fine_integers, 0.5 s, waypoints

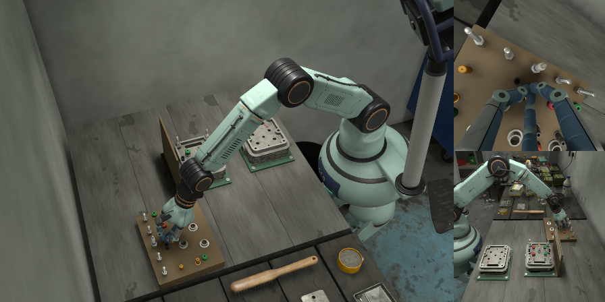R 651 109 46, 42 5 -91, 1 -100 -6, 0, tips 0 -4 146, 8 3 148, -3 3 145. Base. Camera 770 937 1287, -24 -64 -73, -94 34 1
65131,10864,4586,-30122,50,-6653,0,0,-362,14601,783,341,14760,-252,335,14488,0,0,0

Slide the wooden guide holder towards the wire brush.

60990,11396,4587,-30139,51,-6569,1208,0,1073,13758,-1349,-846,13169,1292,-697,13355,-1,-1,0
